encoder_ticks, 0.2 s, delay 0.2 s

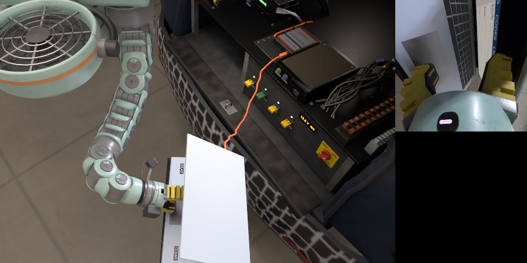R joints 84 19 10 13 75 -37 14, 421 -435 67, 85 8 -52, 52 2 86, 74. Torso joints 800. Camera 481 -761 866, -4 57 -82, 100 6 0
2999,2260,2160,2199,2897,1632,2206,74,800

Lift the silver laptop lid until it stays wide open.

2971,2259,2173,2208,2849,1626,2242,85,799
